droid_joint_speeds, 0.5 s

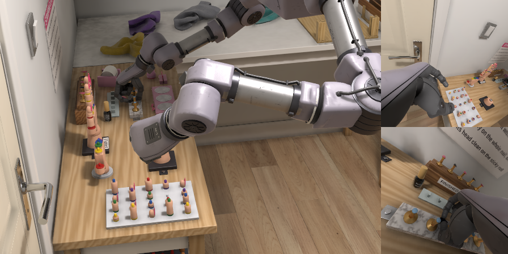R joints -22 32 92 8 -37 38, 350 -499 14, 0 0 -100, 92 -38 0, 1, tips 16 33 108, 22 55 110, 5 43 74, -11 40 66, -27 37 59. L joints 3 58 114 95 -67 23, 441 312 310, -29 -67 -69, -96 25 16, 24, tips 15 -20 125, 23 -73 125, 5 -43 74, -11 -40 66, -27 -38 59. Torso joints 617. Base. Camera 675 1431 949, -24 -85 -47, -96 29 -5

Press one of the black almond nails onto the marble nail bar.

[0.00, 0.00, 0.00, 0.00, 0.00, 0.00, 1.00, 0.000, 0.005, -0.002, -0.001, -0.005, -0.004, 0.000, 0.000, -0.008, 0.000, 0.000, -0.008, 0.000, 0.000, -0.007, 0.00, 0.00, 0.00, 0.00, 0.00, 0.00, 0.76, 0.000, 0.000, 0.000, 0.000, 0.000, 0.000, 0.000, 0.000, 0.000, 0.000, 0.000, 0.000, 0.000, 0.000, 0.000, 0.000, 0.000, 0.000, 0.000]
